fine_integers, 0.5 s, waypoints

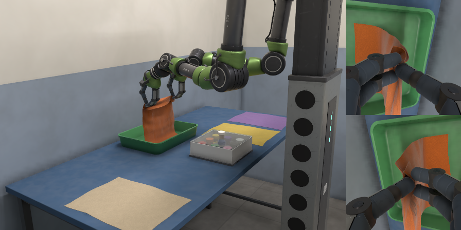R 580 -97 218, 34 0 -94, -94 0 -34, 0, tips 0 4 141, 12 17 145, -12 18 145. L 581 103 218, 35 0 -94, 94 0 35, 0, tips 0 0 141, 12 -11 145, -12 -12 144. Base. Camera -412 1234 555, 58 -77 -26, -81 -59 -3
57955,-9722,21838,-20280,20324,-3600,0,0,396,14129,1151,1723,14485,-1152,1778,14477,58052,10250,21791,20290,20279,3631,0,0,-45,14065,1151,-1090,14454,-1151,-1225,14430,0,0,0

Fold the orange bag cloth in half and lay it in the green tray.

61748,-9681,18080,-20470,20506,-3295,0,0,1830,13154,1152,336,13982,-1151,354,13985,61859,10264,17947,20516,20507,3269,41,0,-1408,13257,1151,297,13854,-1152,-30,13931,2,0,-1
